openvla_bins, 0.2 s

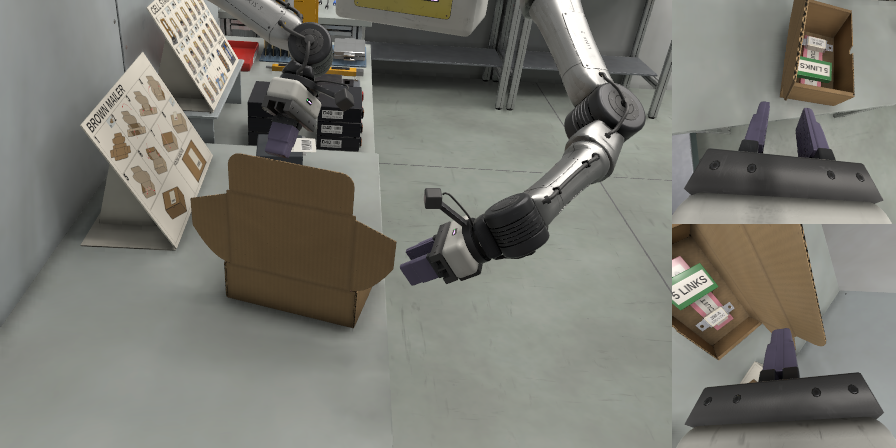R -94 -123 1066, -30 95 -10, -38 -22 -90, 0. L 125 64 1033, -78 36 51, 30 -50 81, 35. Base. Camera 762, 5 -84 -53

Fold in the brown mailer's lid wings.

125 122 105 122 96 126 0 128 128 128 128 128 128 96 128 128 128
